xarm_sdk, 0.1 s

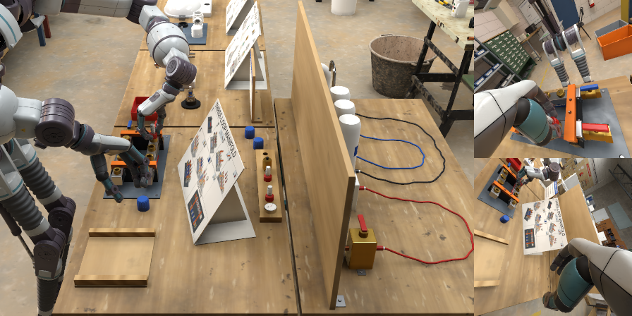R 489 -589 335, 37 -30 -88, 58 82 -4, 52, tips 21 22 153, 30 94 155, 6 94 155. L 464 55 100, 1 -1 -100, 87 50 0, 16, tips 26 -41 153, 29 -78 154, 5 -77 154. Base. Camera 732 -1712 1185, 2 83 -56, 100 -2 1
right.set_servo_cartesian([488.5, -589.0, 335.0, -177.6, 28.6, 145.8])
right.set_gripper_position(370)
right.move_thumb(21.1, 21.9, 153.3)
right.move_index(29.7, 94.2, 154.8)
right.move_middle(5.9, 93.9, 154.5)
left.set_servo_cartesian([463.7, 54.6, 100.0, 179.9, 0.8, 120.0])
left.set_gripper_position(114)
left.move_thumb(25.7, -40.7, 153.0)
left.move_index(28.9, -77.6, 154.0)
left.move_middle(5.1, -76.5, 154.0)
base.move(0.0, 0.0, 0.0)

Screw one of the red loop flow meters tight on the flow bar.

right.set_servo_cartesian([488.2, -588.9, 334.9, -177.6, 28.6, 145.8])
right.move_index(29.6, 94.3, 154.2)
right.move_middle(5.9, 93.7, 154.3)
left.set_servo_cartesian([463.1, 54.5, 99.9, 179.9, 0.8, 119.6])
left.set_gripper_position(111)
left.move_thumb(25.8, -39.5, 153.0)
left.move_index(28.9, -78.8, 154.1)
left.move_middle(5.1, -77.6, 153.9)
base.move(0.1, 0.0, 0.0)
